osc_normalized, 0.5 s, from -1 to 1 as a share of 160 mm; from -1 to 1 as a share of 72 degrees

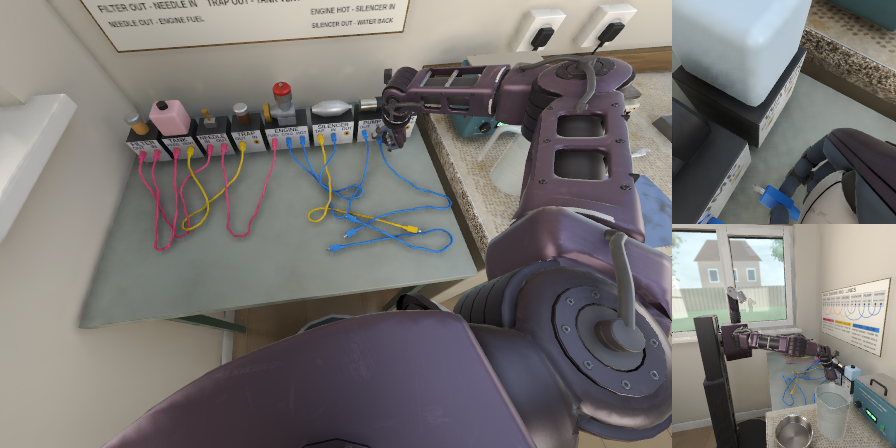R 563 -308 33, 40 44 -81, -18 -83 -53, 2, tips 14 29 90, 15 49 92, 5 38 52, -9 36 46, -19 35 42. Base. Head -19 62. Camera 112 -24 525, 44 -15 -88, -33 -94 0

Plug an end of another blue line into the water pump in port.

[0.101, -0.034, 0.005, 0.002, 0.004, -0.004, 0.99, 0.000, 0.000, 0.000, 0.000, 0.000, 0.000, 0.000, 0.000, 0.000, 0.000, 0.000, 0.000, 0.000, 0.000, 0.000, 0.000, 0.000, 0.000, 0.000, 0.000]
